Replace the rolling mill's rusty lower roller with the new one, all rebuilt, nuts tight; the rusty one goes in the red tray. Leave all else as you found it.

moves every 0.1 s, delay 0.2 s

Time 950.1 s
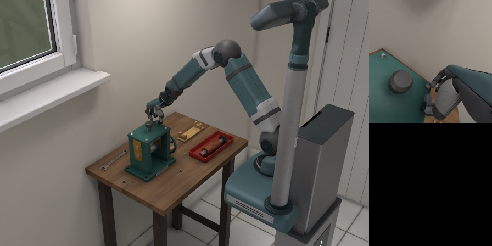C531 R465771699500600500431500573010t518529606i518565608m507544574e534661631

R493501502500499500500
R494501497
R493500495500499500500
R492500493500498500500
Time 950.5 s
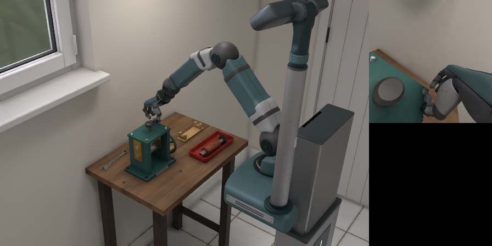C531 R462771702500600500431500573010t517529606i518565608m507544574e532664633

R491500492t505500500
R490500491500498500500
R490500489500498500500t512500500
R496500485t515501500
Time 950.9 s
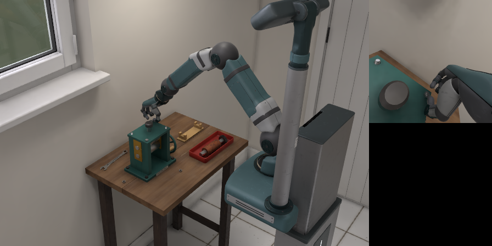C531 R460771700500600500430500571010t508529606i518565608m507544574e531664632

R503500484t519501499
R509501492
R511501502500501500500t499500500
R510501507500502500500t496500500
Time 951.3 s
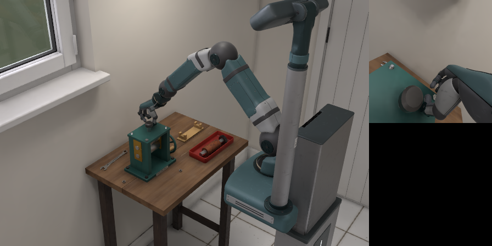C531 R458771694500600500428500569010t520529607i518565608m507544574e531662630

R508501507500502500500
R507500507500502500500
R510500509500502500500
R512499511500502500500
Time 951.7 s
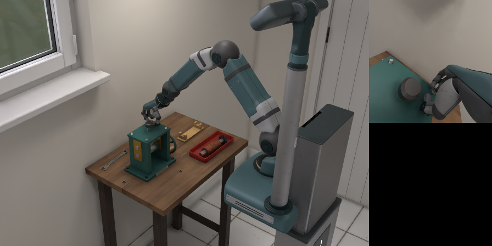C531 R461771695500600500429500571010t518530606i518565608m507544574e532661630

R513499514500503500500i498499500
R508499519
R501499520499503501500
R490500507
